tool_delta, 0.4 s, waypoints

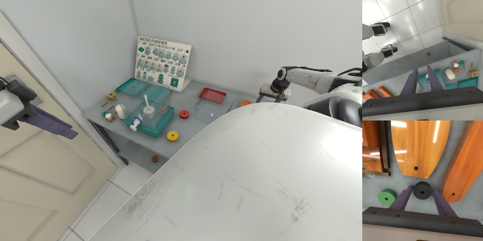R 501 551 590, 9 98 19, -89 0 45, 68. L -334 309 232, 17 97 20, -77 0 64, 30. Base. Head -49 49. Camera 570, 0 75 66, 100 0 0

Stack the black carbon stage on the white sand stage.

R500500500500500500488 L499500500499500499500 B501500500 E502499
